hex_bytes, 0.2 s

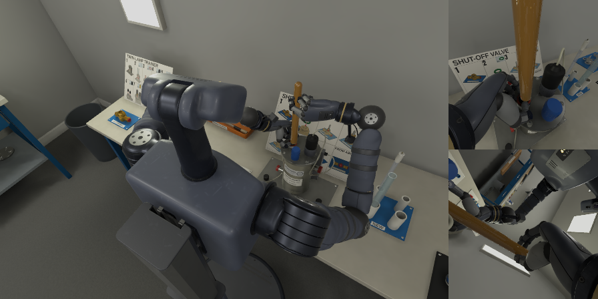R 173 557 680, -43 1 90, -90 0 -43, 18, tips 17 26 124, 24 59 125, 7 60 125, -10 43 56, -22 42 51. L 177 779 687, 42 81 -41, -71 1 -70, 10, tips 20 -29 105, 18 -65 105, 6 -44 68, -10 -41 60, -22 -40 55. Base. Camera 1034, -9 75 66, 99 12 0

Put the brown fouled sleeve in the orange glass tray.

77B7FC7F5800800800F76800800800800800800800800800800800800800800800800800800800800800E30800800800800800800800800800800800800800800800800800800
